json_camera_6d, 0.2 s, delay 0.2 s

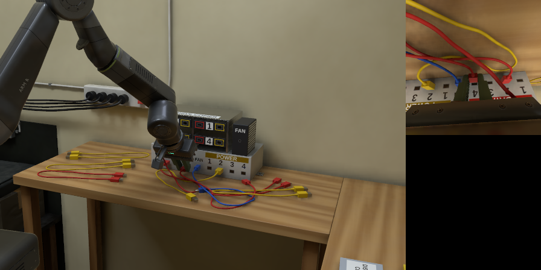R -57 92 1368, 21 58 79, -94 -12 33, 16. Camera 494, 2 -96 -27
{"arm": {"position": [-0.057, 0.092, 1.368], "rotation": [-0.288, 0.803, -0.522, -0.935, -0.118, 0.334], "gripper": 0.016}}

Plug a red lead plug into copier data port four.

{"arm": {"position": [-0.054, 0.088, 1.377], "rotation": [-0.295, 0.802, -0.520, -0.932, -0.121, 0.341], "gripper": 0.000}}
